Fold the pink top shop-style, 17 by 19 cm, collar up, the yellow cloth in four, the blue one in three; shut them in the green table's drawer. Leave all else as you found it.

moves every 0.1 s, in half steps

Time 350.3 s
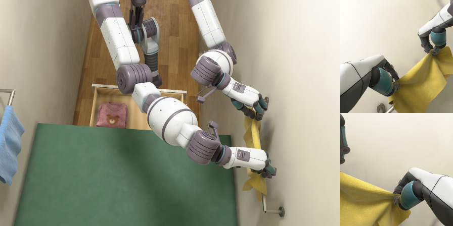C562 R604754332558580487578440479000t520551652i529567655m506569653e492768427 L605754386555581479426559533000t523446651i530425653m505432654e594798485

R482460499500500488500 L482458503500500488500t500495498m501504498
R480458499501500486500 L480456505500500488500i500503499
R478454501501500486500 L478454505499500486500t500495498
R474450503499500484500 L472450505499500484500e506468490
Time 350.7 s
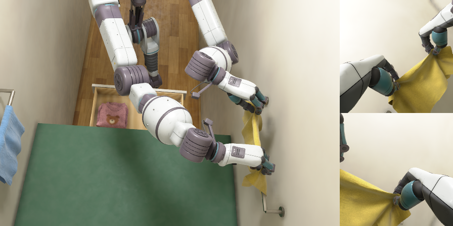C562 R599743332566574486571433479000t520551652i529567655m506569653e489770426 L601743387563574479433567533000t523446651i530424653m506432654e594793483

R468450503499500482500 L468450507501500482500
R464460505501498484500 L466458507501500484500
R462472504501500486500 L462472506498500488500
R462486504500500490500e470532497 L462484504498502492500
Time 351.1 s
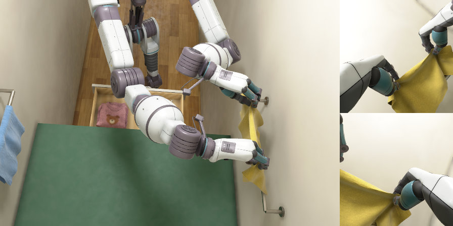C562 R593734333573567486564426480000t520551652i529567655m506569653e485775425 L595734388571567479440573533000t523446651i530424653m506432654e594787480

R462498506500502492500e466534497 L464496505500502494500
R460500504e468534501 L468500505500504496500
R460500506500504496500 L468500507500506496500
R460506506500506498500 L472506507
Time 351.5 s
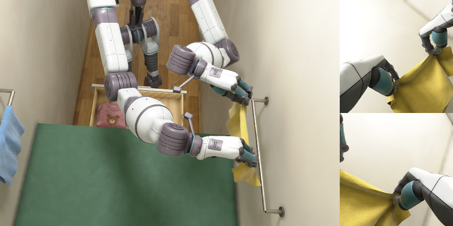C562 R584733334576563484559422478000t520551652i529567655m506569653e478782425 L586733389573563476445576534000t523446651i530424653m506432654e592787479

R464506507500506498500 L476504507500504498500
R466500505500504498500 L478502505500506498500
R470506503500504500500 L480504503500506500500
R474506503500504500500 L480506503500504500500
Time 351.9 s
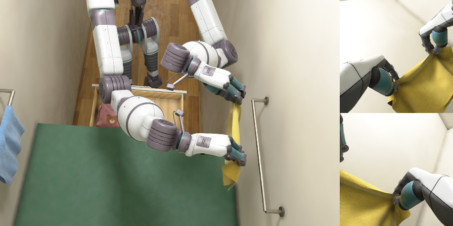C562 R576734335576562481557422476000t520551652i529567655m506569653e472789425 L581734390573563473447577536000t523446651i530424653m506432654e591789479

R476506503500504500500 L484504503500504500500
R484502503 L490502502
hold
R502500500
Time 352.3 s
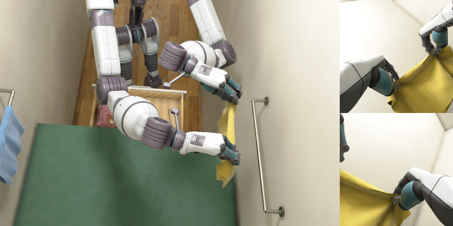C562 R572734336576562479557422475000t520551652i529567655m506569653e469791425 L578734390573563472448577537000t523446651i530424653m506432654e590790479

hold
hold
hold
hold
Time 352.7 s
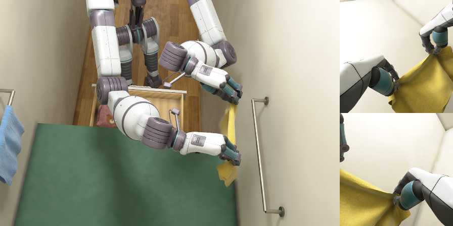C562 R573735336576562480557422475000t520551652i529567655m506569653e470791425 L579735390573563472448577537000t523446651i530424653m506432654e590790479

R500500498 L498498498
hold
L500500500
hold
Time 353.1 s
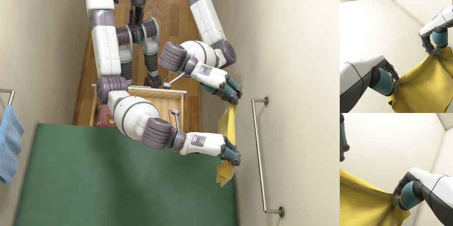C562 R573735336576562480557422475000t520551652i529567655m506569653e470791425 L578734390573563472448577537000t523446651i530424653m506432654e590790479

hold
hold
hold
hold
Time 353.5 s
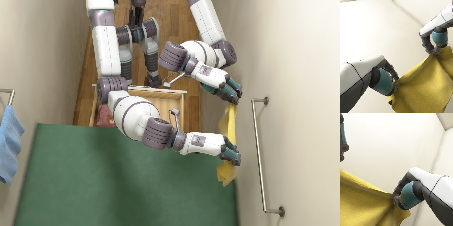C562 R573735336576562480557422475000t520551652i529567655m506569653e470791425 L578734390573563472448577537000t523446651i530424653m506432654e590790479

hold
hold
hold
hold
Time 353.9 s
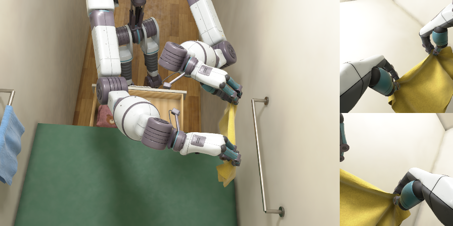C562 R573735336576562480557422475000t520551652i529567655m506569653e470791425 L578734390573563472448577537000t523446651i530424653m506432654e590790479

hold
hold
hold
hold
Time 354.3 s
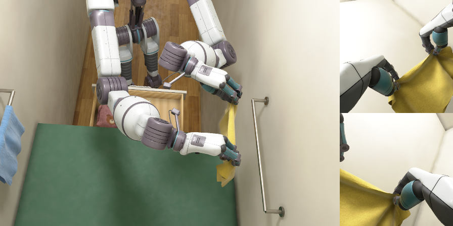C562 R573735336576562480557422475000t520551652i529567655m506569653e470791425 L578734390573563472448577537000t523446651i530424653m506432654e590790479

hold
hold
hold
hold
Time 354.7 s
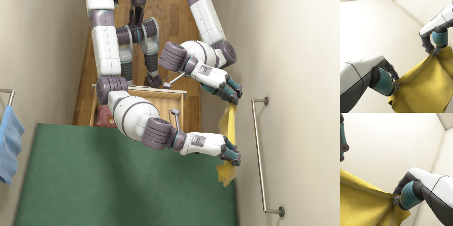C562 R573735336576562480557422475000t520551652i529567655m506569653e470791425 L578734390573563472448577537000t523446651i530424653m506432654e590790479

hold
hold
hold
hold
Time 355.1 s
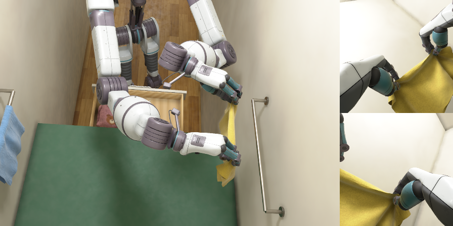C562 R573735336576562480557422475000t520551652i529567655m506569653e470791425 L578734390573563472448577537000t523446651i530424653m506432654e590790479

B500500495
B500501483
B501503466
R494498498 B501504451
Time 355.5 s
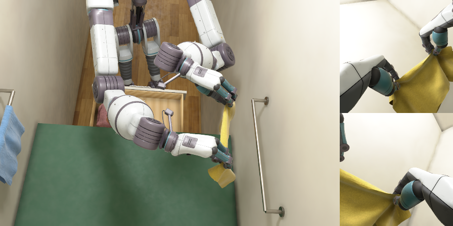C562 R563735332575562476556422472000t520551652i529567655m506569653e464791427 L571734386571563468450577540000t523446651i530424653m506432654e586790474

B502505440
B502505433
B502505432
B501505435
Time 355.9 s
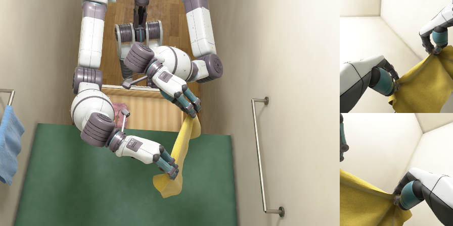C562 R518735323569562462549422462000t520551652i529567655m506569653e441791435 L537734375564563455459577549000t523446651i530424653m506432654e570790458

B501504443
B501503455
Lt500493498i500504499 B501502471
Lt500495498 B500501487
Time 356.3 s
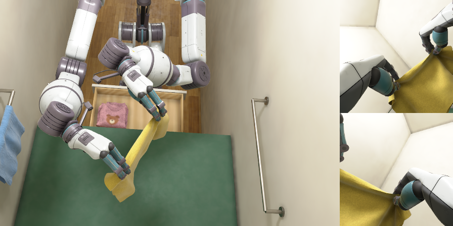C562 R486734323563562453543421456000t520551652i529567655m506569653e425791445 L512734371557563447466577554000t523446651i530424653m506432654e556790449

hold
hold
hold
hold
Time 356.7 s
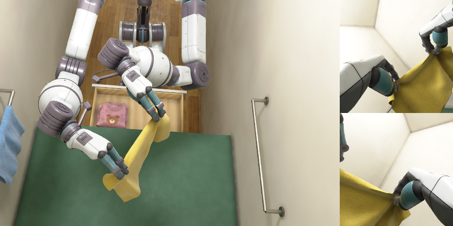C562 R487734323563562452543422455000t520551652i529567655m506569653e425791445 L512734371557563447466577554000t523446651i530425653m506432654e556790449

hold
hold
hold
R502500500
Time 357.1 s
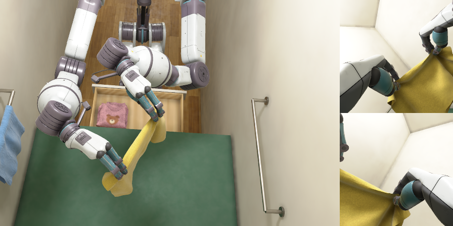C562 R486735323562562452543422455000t520551652i529567655m506569653e425791445 L512734371557563447466577554000t523446651i530425653m506432654e556790449

hold
hold
hold
hold
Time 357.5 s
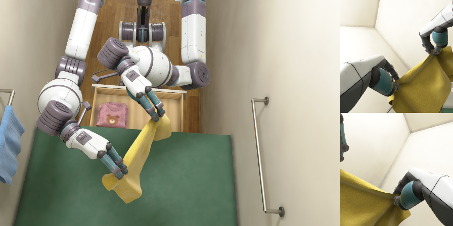C562 R486734323562562452543422455000t520551652i529567655m506569653e425791445 L512734371557563446466577554000t523446651i530425653m506432654e556790449

hold
hold
hold
hold
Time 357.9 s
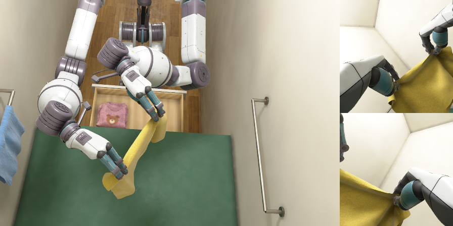C562 R486735323562562452543422455000t520551652i529567655m506569653e425791445 L512734371557563447466577554000t523446651i530425653m506432654e556790449

hold
hold
hold
hold
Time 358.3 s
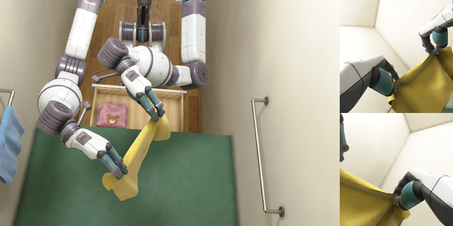C562 R486734323562562452543422455000t520551652i529567655m506569653e425791445 L512734371557563447466577554000t523446651i530425653m506432654e556790449

hold
hold
hold
hold
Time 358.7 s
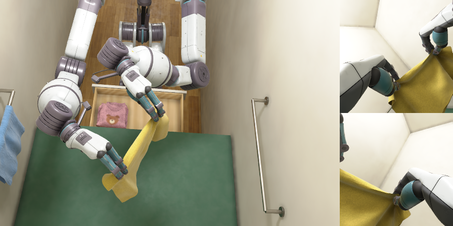C562 R486734323562562452543422455000t520551652i529567655m506569653e425791445 L512734371557563447466577554000t523446651i530425653m506432654e556790449

hold
hold
hold
hold
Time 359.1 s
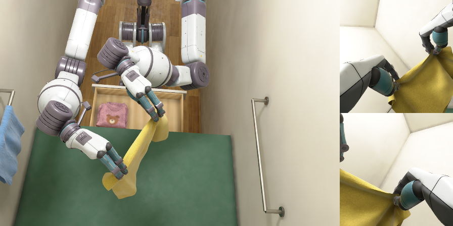C562 R486734323562562452543422455000t520551652i529567655m506569653e425791445 L512734371557563447466577554000t523446651i530425653m506432654e556790449

hold
hold
hold
hold
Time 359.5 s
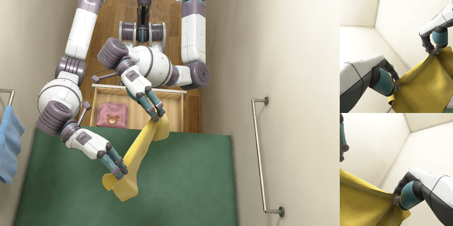C562 R486734323562562452543422455000t520551652i529567655m506569653e425791445 L512734371557563447466577554000t523446651i530425653m506432654e556790449

hold
hold
hold
hold
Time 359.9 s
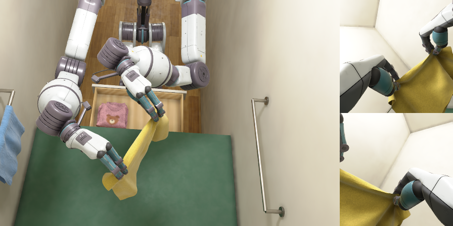C562 R486734323562562452543422455000t520551652i529567655m506569653e425791445 L512734371557563447466577554000t523446651i530425653m506432654e556790449

hold
hold
hold
hold
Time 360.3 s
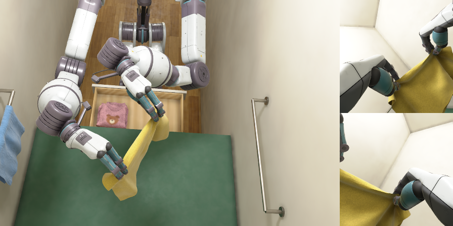C562 R486734323562562452543422455000t520551652i529567655m506569653e425791445 L512734371557563447466577554000t523446651i530425653m506432654e556790449

hold
hold
R500498500
R500494502e518502497
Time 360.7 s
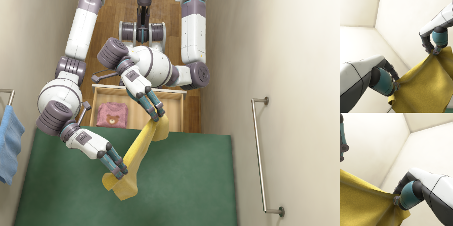C562 R486734323562562452543422455000t520551652i529567655m506569653e425791445 L512734371557563447466577554000t523446651i530425653m506432654e556790449

R500492502e526504497
Re516502499
hold
hold
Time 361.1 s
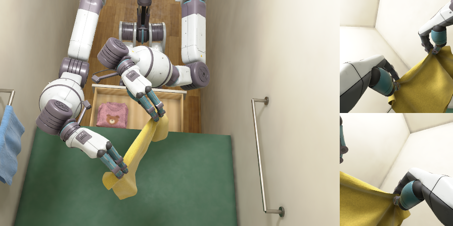C562 R486733323563562452543422455000t520551652i529567655m506569653e428791444 L512734371557563446466577554000t523446651i530425653m506432654e556790449

hold
hold
hold
hold
